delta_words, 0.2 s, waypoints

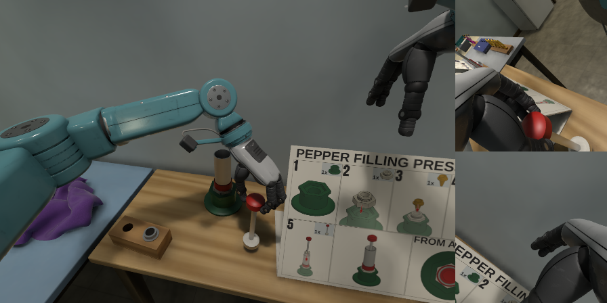R 258 126 304, 0 100 0, 23 0 97, 96, tips 15 -12 123, 21 106 124, 4 106 125. L 58 325 293, 0 100 1, -84 -1 55, 33, tips 15 -21 124, 21 -69 126, 4 -70 125. Base. Camera 498, 0 56 83, 100 0 0

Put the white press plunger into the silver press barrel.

R right 0 L left 13 up 49 away 7 ccw 3 close 15t501484497i499511497m500505499
